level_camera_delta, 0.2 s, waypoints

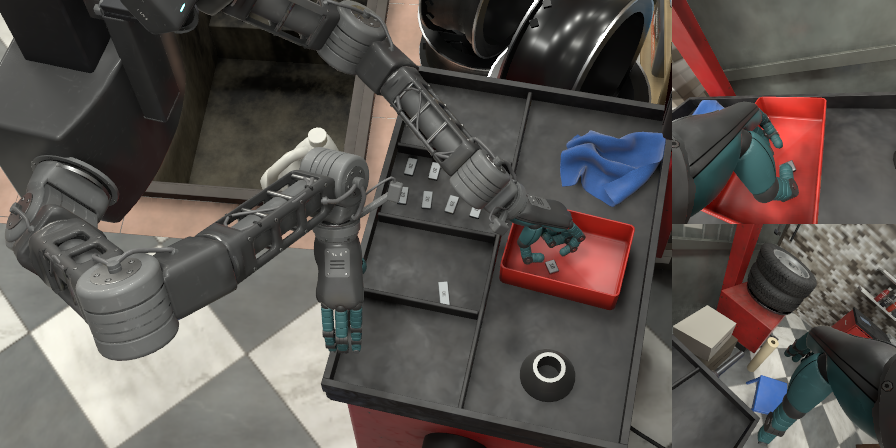R -102 1471 676, 0 100 0, -4 0 -100, 96, tips 15 -12 123, 21 106 124, 4 106 125, -13 107 122. L 219 1713 866, 9 93 -36, -97 0 -25, 15, tips 17 -26 107, 17 -68 108, 7 -44 74, -10 -40 66. Base. Camera 1755, -7 87 48, 100 9 0

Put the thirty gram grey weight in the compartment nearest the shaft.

R500500500 L479464496487504497499t500500500i500500499m500500500r500500499 B500500500
